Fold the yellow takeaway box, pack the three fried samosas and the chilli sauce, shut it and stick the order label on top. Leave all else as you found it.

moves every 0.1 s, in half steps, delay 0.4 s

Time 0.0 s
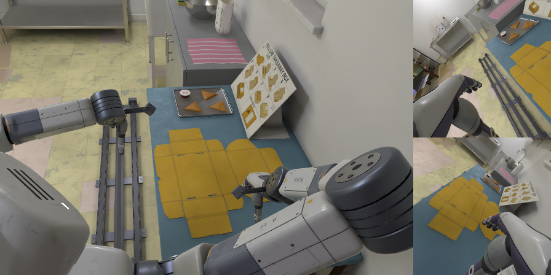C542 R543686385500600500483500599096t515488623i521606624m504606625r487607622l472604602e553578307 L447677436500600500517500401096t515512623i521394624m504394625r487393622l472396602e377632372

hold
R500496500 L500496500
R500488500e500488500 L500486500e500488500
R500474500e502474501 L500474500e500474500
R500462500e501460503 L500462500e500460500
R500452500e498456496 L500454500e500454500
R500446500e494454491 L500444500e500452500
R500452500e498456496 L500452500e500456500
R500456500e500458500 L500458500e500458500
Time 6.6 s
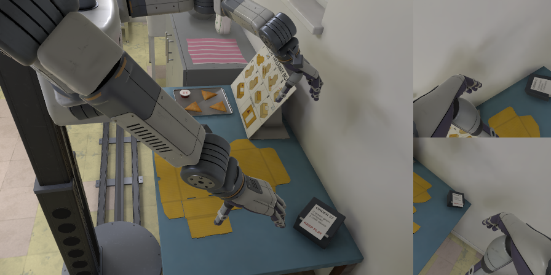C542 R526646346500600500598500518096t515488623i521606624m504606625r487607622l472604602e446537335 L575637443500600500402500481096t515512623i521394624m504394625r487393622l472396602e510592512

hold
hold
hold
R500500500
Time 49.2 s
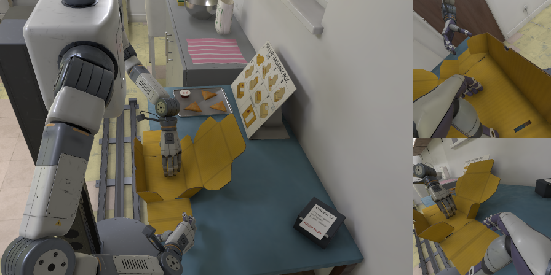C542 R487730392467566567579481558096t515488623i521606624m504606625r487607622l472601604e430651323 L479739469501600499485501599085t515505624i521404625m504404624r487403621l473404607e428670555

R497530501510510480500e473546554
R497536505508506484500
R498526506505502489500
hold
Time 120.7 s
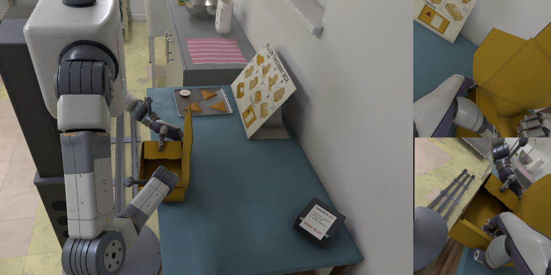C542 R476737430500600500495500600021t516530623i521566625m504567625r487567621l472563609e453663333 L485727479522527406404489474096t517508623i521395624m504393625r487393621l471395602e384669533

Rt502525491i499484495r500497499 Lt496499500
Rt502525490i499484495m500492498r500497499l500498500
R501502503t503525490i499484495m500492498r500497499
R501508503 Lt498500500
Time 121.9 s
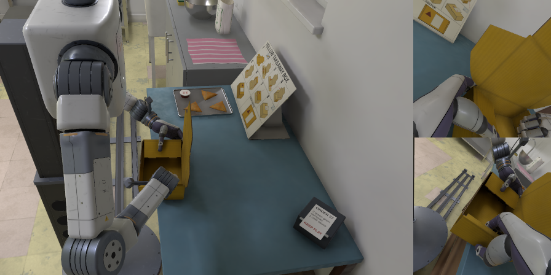C542 R476738430500600500495500600004t516538622i521556624m504557623r487560620l472558609e453664334 L485727480522527406404488474096t517508623i521394624m504393625r487393621l471395602e384669533

hold
Lt496499500i501499500
L503498499500502500500i501499500
R499518497 L503492502504512505500t498499500
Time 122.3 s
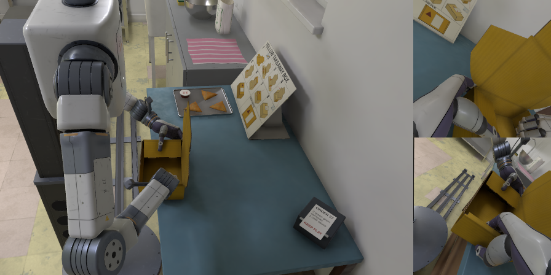C542 R476739430500600500495500600004t515538622i521556624m504557623r487560620l472558609e453664334 L485727480522527406404488474096t517509623i521396625m504393625r487393621l471395602e384669533

R499516497 L503482507510522511500t496499500
R501516498 L504478512510528514500t497500499
R501514498 L504476517510526514500t498500499
R501512498t503523490r500499500l500498500 L511468531511520516500t496500499
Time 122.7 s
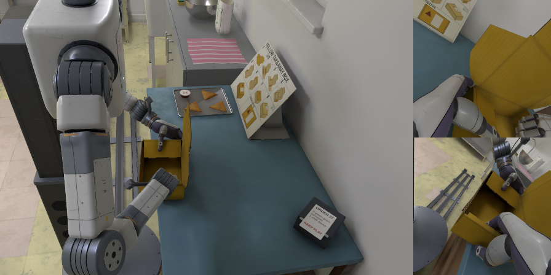C542 R476739430500600500495500600004t515538622i521556624m504557623r487560620l472558609e453664334 L485727479521527406404488475096t516508623i521393624m504393625r487393621l471395602e386668537

R501510498 L519458548510514518500t497500500
R501508498 L523456562507508511500t499499500
R499506497 L521462568504504505500t501501501i500499500
R499504497 L516466569503502499500t502503501i499499500e501456532
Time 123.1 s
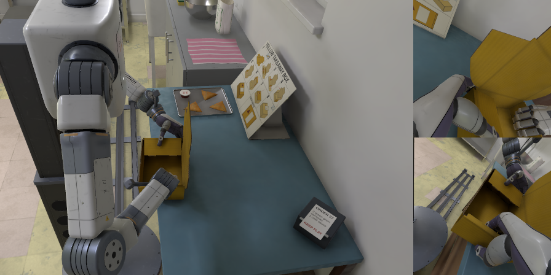C542 R476739430500600500495500600004t515538622i521556624m504557623r487560620l472558609e453664334 L485723482501535406403479491096t515508623i521395624m504393625r487393621l471395602e400659560

L511470573506502494500t502504500
R501502498 L507472575508502491500t500503500
R501500498 L505474574511502490500t500502500
L502484549507502493500
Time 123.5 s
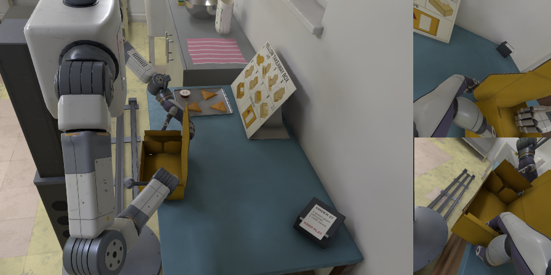C542 R476739430500600500495500600004t515538622i521556624m504557623r487559620l472558610e453664334 L489714495493539408404472495096t514509623i522394624m504393625r487393621l471395602e406647573

L503494518
R500500500
hold
Rt503524490i499484494m501492498r500499500l501497499
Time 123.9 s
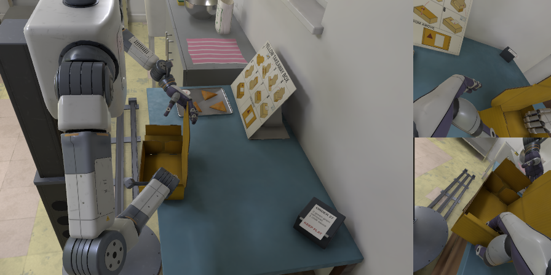C542 R476739430500600500495500600004t515538622i521557624m504558624r487559620l472558610e453664334 L490709510495546411403478495096t514512623i521396625m504393625r487393621l471395602e403640576

hold
hold
L497502501
hold
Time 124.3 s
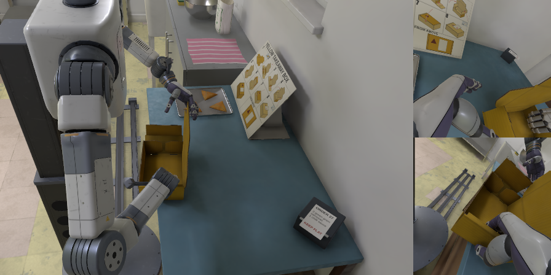C542 R476739430500600500495500600004t515538622i520557624m504558624r487559620l472557610e453664334 L491709511495546411402479495096t515512623i521396625m504393625r487393621l471395602e403640576

hold
hold
hold
hold
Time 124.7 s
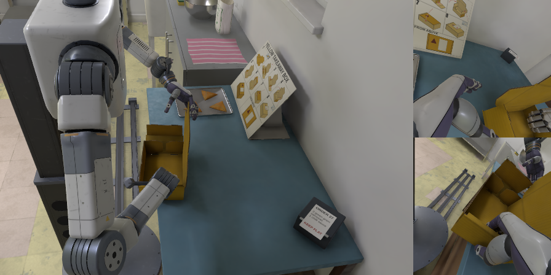C542 R476738430500600500495500600004t515538623i520556625m504557625r487558620l472556609e453664334 L490709511495546411402479495096t515512623i521396625m504393625r487393621l471395602e403640575

hold
hold
hold
hold
hold
hold
hold
hold
Rt502524489m500492496r500499500l501499500
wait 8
L495500504505510489500t500494502i500503501m500504500r500504500l501503501
L491502511508522479500t500483502i500512501m500512500r500512500l501509505
L487502513509526475500m500512500r500512500
L487502513510526473500i500510499m500512500r500512500
Rm501492496r501499500l499499499 L487500513510526473500t500492499i500508499m500512500r500512500l500510504
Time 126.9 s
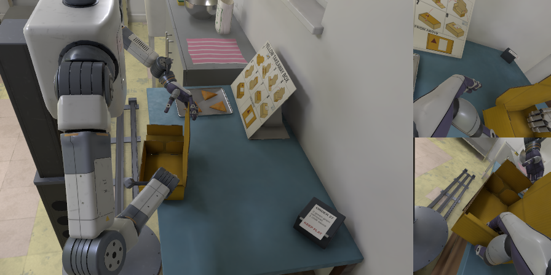C542 R476738430500600500495500600004t515538623i519556625m504557624r487558620l473557610e453664334 L490709512494547412402482497096t515511623i521396625m504394625r487394622l472396603e402641575

L489500514510528473500t500498500i500501500m500502500r500506500l500506502e500510493
L487500513510528473500t501486499i500507500m500504499r500506500l500507502e503510495
L488502511510528473500t500497500i500502500m500501500l500503500e503510495
L485502512510528473500t501487499i500509500m500506500r500502500e503510495
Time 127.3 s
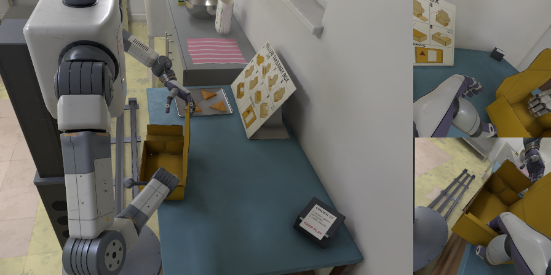C542 R476738430500600500495500600004t515538623i519556625m504557624r488558620l472556610e453664334 L487709515487555417401500516069t515494625i521411625m504410625r487410622l472406608e400644572

L487500513510526473500t500505500i500501500m500503500e504506498
Rm500492495l501500500 L488500511508526472500m500502500
L487502509507528474500
L486502503509528475500
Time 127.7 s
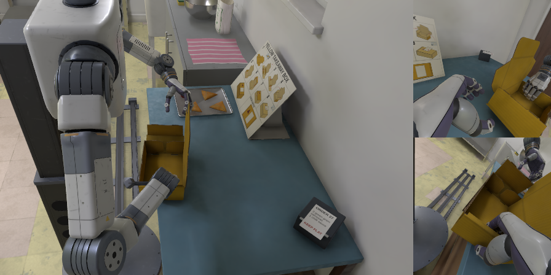C542 R476738430500600500495500600003t515538623i519556625m504556624r488558621l472556609e453664334 L484710517483564425408517536056t515486624i521416625m504414625r487415622l473417611e400646571

L486502500510528473500t500501500
L486504496510526473500
L488504493509526475500
L489504491509526475500
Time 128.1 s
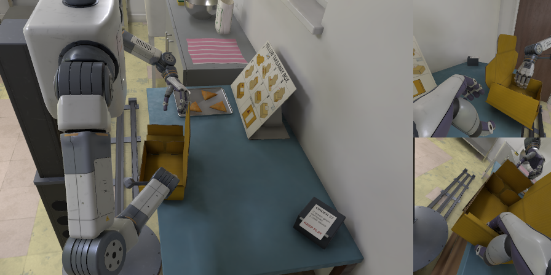C542 R476738430500600500495500600004t515538623i519556625m504557624r488557621l472557609e453664334 L481710520482572433422531554059t515490624i521416625m504416625r487415622l473417611e401648570

L488504490510526473500
L487504487510526473500
L487504487510526473500
L486504489509526475500e505498503
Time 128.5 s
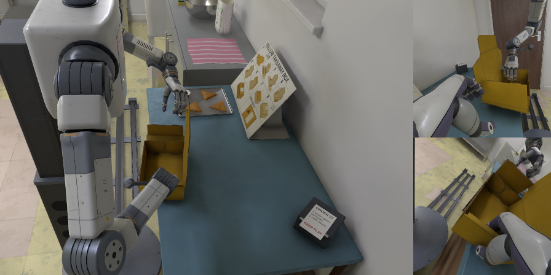C542 R476738430500600500495500600004t515538623i519556625m504557624r488558621l472557609e453664334 L478712519485579441441541570059t515491624i521416625m504416625r487415622l473417611e402649569

L486504489507526474500e504496505
L487506487509526475500e503498502
L488506485509524475500
L488510481509524475500
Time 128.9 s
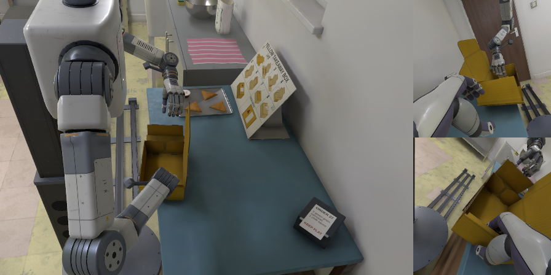C542 R476738430500600500495500600004t515538623i519556625m504557624r488558621l472557609e453664334 L476713516490586449464545582059t515491624i521416625m504416625r487415622l473417611e402650569

L489516472508522477500
L495522452504514486500
L499524433
L502514430
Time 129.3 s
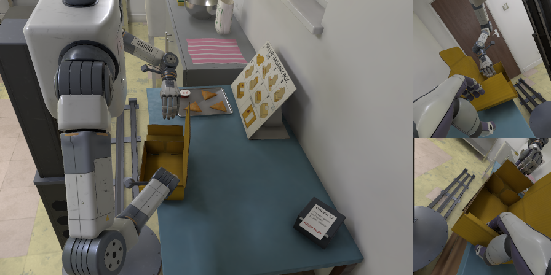C542 R476738430500600500495500600004t515538623i519556625m504557624r488558621l472557609e453664334 L473714514498590456488544589059t515491624i521416625m504416625r487415622l473417611e402650569

L502504437
L501502442
L502504440502500501500
L504510441506500499500i501499500
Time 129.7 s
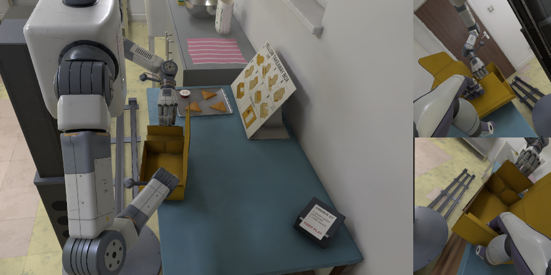C542 R476738430500600500495500600004t515538623i519556625m504557624r488558621l472557609e453664334 L473719501501590457497543590059t515491624i521416625m504416625r487415622l473417611e403656565

Ri501484493r499500500l501500500 L503516443510500499500
L502524449521500501500
L501526458528500501500
Rt501524489i497487494m501492496r500498500l500499500 L502516475521500501500
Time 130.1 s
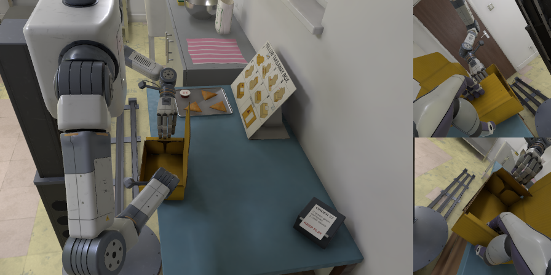C542 R476738430500600500495500600004t515538623i519556625m504557624r488558621l472557609e453664334 L473720489501591459497541591059t515491624i521416625m504416625r487415622l473417611e405661561

hold
hold
Ri499485494
hold
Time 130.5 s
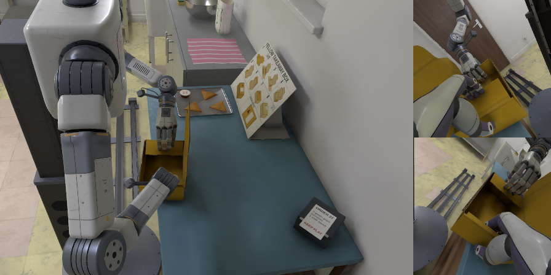C542 R476738430500600500495500600004t516538623i523556625m504556624r487557621l473557609e453664334 L473724481500596473497527596060t515491624i522416625m504416625r487415622l473417611e408665557

L500508500504500500500t500495500i499505500m500505500r500505500l499497498
L500518500510500499500l499497498
L500524500514500500500t500495500i500505500r500505500l499497498
L498526499516500501500t500501500i500505500m500505500r500505500l499497498
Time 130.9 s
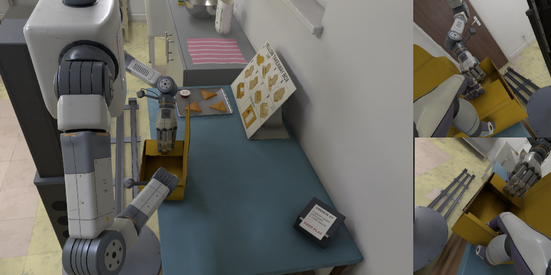C542 R476738430500600500495500600004t516538623i520556625m505557624r487557621l473556609e453664334 L473724481500597474496526596060t515491624i522416625m504416625r487415622l473417611e408665557

L500524500516500501500i500505500m500500501r500505500l499497498
L501524503516500501500t500499500i500501500m500499500r500505500l499493498
L501522503514500500500t500492500i500502500m500501500l499492498
L500522504512500500500t500491499
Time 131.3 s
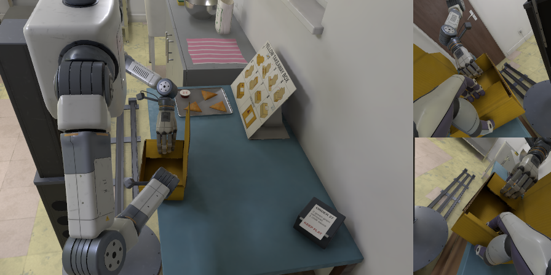C542 R476738430500600500495500600004t516538623i520556625m505557624r487557621l473556609e453664334 L473728481500598482496518598051t515487624i521421625m504420625r487421622l473417611e409666556

L500520504512500500500t500492500i500503500m500503500r500502500
L498518506509500501500t500494499i500504499m500504499r500503500
L498514506509500501500i500505500m500504500r500504500
Ri500484493l501499500 L500514507507500500500t500496500r500501500
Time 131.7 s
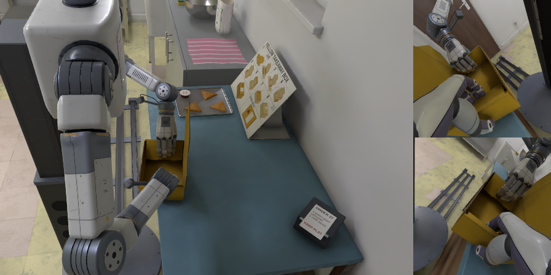C542 R476738430500600500495500600004t516538623i520556625m505557624r487557621l473556609e453664334 L473733482500600492496508600045t515482624i521424625m504421625r487426622l472411609e410668554

L501510506506500499500t500497500i500504500m500503500r500501500
L501506506t500497500i500504500m500503500r500501500
Rt500525489i498486494 L500504507502500501500t500497500i500505500m500503500r500501500
Lt500497500m500503500
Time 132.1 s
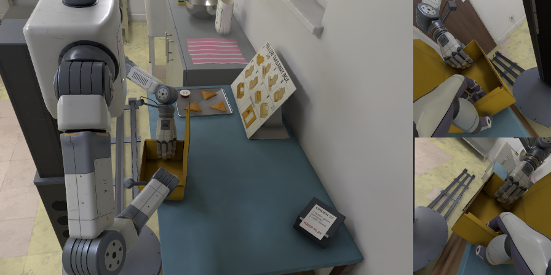C542 R476738430500600500495500600004t516538623i521556625m505557624r487557621l473556609e453664334 L473736483500600498496502600035t515477624i521428625m504425625r487429622l472410609e411669553

Lt500496499i500505499m500503499r500501500
Lt500495499i500506499m500504500
R500500500 Lt500494499i500507499r500501500
L501498506t500494499m500503500r500501500
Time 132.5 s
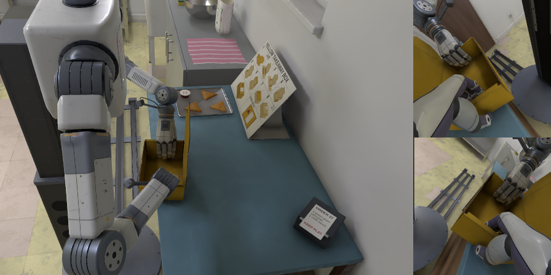C542 R476738430500600500495500600004t516538623i523556625m505557624r487557621l473556609e453664334 L473737485500600500496500600028t515473624i521430626m504429625r487429622l472410609e411669554

L500498512t501493498i500508498m500504499r500501500
Ri497485493m500491495l501499499 Lt501491498i500509498m500505499r500502500
Li499511497m500506498
Lt501490497m500507498l500501500
Ri499483493r501497499l501500500 Lt501489497i499512497r500502499
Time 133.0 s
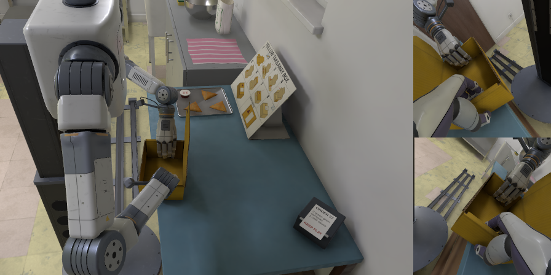C542 R476738430500600500495500600003t516538623i523557625m505557624r487557621l473556609e453664334 L473737485500600500496500600024t515470623i521431626m504430626r488430622l472410609e411668554

Lt501488496r500503499
Lt501487496i500513497m501507498l500502500
Lt501486496r500502500
Lt502485495i500514496m501508497
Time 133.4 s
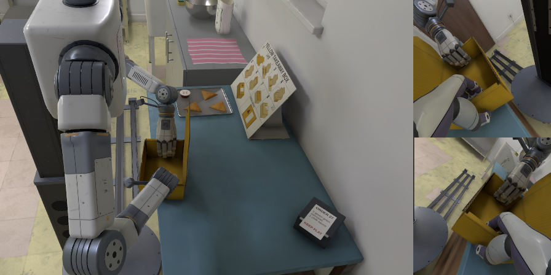C542 R476738430500600500495500600003t516539623i521557625m504557624r487558621l473557609e453664334 L473737485500600499496501600023t515469623i521431625m504431625r487431622l472411609e411668554

Lt502484495l500502500
hold
Lt501482494i499515496r500503499
Lt502481493i499516495m500509497l500502500
Lt502480492i499517495m500510497
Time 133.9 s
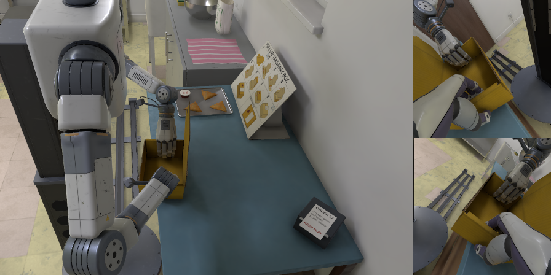C542 R476738430500600500495500600003t516539623i523557625m504557624r488557621l474557609e453664334 L473737485500600499496501600022t516469623i521432625m504431625r487431622l472413609e411668554

Lt502479492i499518495l500502500
hold
Lt502478491i499516495m500508497r500502500l500502500
Rt501524489m500491496r500499500l499500500 Lt502478491i500516495m500508497
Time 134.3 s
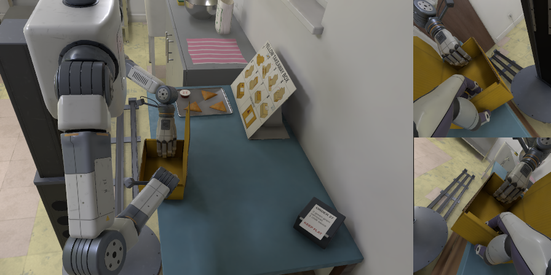C542 R476738430500600500495500600003t516538623i523557625m504557624r488557621l474557609e453664334 L473737486500600500496500600018t516467623i521434625m504433625r487433621l472416609e411668554

hold
Li500516495m500508498r500502500l500502500
L501504498
L501510498t502481492r500502500l500502500
